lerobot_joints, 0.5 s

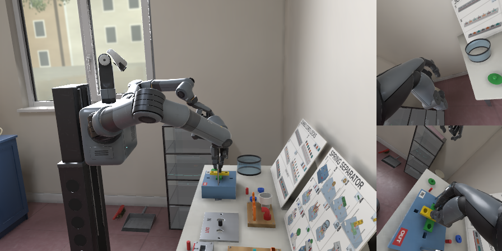R joints 103 65 -115 101 -37 32 126, 515 -39 117, 0 0 -100, 24 97 0, 12, tips 26 34 122, 25 60 124, 6 64 125, -14 42 57. L joints 119 119 -110 127 -102 66 -131, 461 332 214, 1 1 -100, -96 -28 -1, 23, tips 18 -19 108, 26 -73 109, 6 -44 75, -13 -40 66. Torso joints 580. Base. Camera 479 -1294 573, -7 97 -22, 100 6 -5
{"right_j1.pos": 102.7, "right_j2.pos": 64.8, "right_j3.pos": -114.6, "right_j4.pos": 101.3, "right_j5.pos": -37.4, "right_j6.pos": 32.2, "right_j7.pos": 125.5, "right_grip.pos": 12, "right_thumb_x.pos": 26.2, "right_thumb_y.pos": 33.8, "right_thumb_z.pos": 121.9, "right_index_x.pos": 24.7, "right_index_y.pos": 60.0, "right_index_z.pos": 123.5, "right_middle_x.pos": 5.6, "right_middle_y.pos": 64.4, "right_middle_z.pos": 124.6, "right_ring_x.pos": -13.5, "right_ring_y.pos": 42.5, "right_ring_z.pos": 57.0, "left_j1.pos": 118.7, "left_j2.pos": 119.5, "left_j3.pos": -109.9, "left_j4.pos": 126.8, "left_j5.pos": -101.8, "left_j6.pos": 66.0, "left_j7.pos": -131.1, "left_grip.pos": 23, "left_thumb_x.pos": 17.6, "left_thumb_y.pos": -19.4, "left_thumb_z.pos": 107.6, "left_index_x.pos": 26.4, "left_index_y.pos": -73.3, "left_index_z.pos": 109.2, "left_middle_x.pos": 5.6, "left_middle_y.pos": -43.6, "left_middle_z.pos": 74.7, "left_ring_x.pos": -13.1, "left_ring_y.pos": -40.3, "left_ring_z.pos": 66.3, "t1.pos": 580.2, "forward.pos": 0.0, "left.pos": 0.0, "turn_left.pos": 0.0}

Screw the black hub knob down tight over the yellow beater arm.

{"right_j1.pos": 102.8, "right_j2.pos": 64.8, "right_j3.pos": -114.6, "right_j4.pos": 101.0, "right_j5.pos": -37.3, "right_j6.pos": 32.3, "right_j7.pos": 125.6, "right_grip.pos": 25, "right_thumb_x.pos": 22.8, "right_thumb_y.pos": 25.3, "right_thumb_z.pos": 122.9, "right_index_x.pos": 25.4, "right_index_y.pos": 67.1, "right_index_z.pos": 123.9, "right_middle_x.pos": 5.6, "right_middle_y.pos": 69.8, "right_middle_z.pos": 124.9, "right_ring_x.pos": -13.3, "right_ring_y.pos": 41.7, "right_ring_z.pos": 57.5, "left_j1.pos": 118.6, "left_j2.pos": 119.4, "left_j3.pos": -109.9, "left_j4.pos": 126.8, "left_j5.pos": -101.8, "left_j6.pos": 65.9, "left_j7.pos": -131.1, "left_grip.pos": 24, "left_thumb_x.pos": 17.5, "left_thumb_y.pos": -19.4, "left_thumb_z.pos": 107.6, "left_index_x.pos": 26.6, "left_index_y.pos": -73.5, "left_index_z.pos": 109.1, "left_middle_x.pos": 5.6, "left_middle_y.pos": -43.7, "left_middle_z.pos": 74.2, "left_ring_x.pos": -13.2, "left_ring_y.pos": -40.3, "left_ring_z.pos": 66.4, "t1.pos": 580.2, "forward.pos": 0.1, "left.pos": 0.0, "turn_left.pos": 0.0}
